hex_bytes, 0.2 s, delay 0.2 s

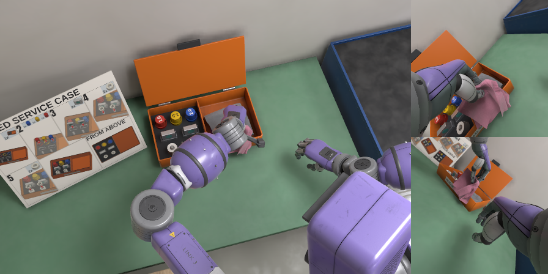R 270 1209 467, -17 97 19, -65 -26 72, 27, tips 15 26 124, 21 68 125, 4 68 125, -13 68 122. L 67 1173 557, 0 100 3, -14 3 -99, 0, tips 15 -42 122, 21 -57 125, 4 -56 125, -12 -53 122. Base. Camera 1300, -2 91 41, 100 3 0

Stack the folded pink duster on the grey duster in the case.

800800800800800800B908008008008008008008008008008008008007CE77B8398227F573CFFF800800800800800800800800800800800800800800800
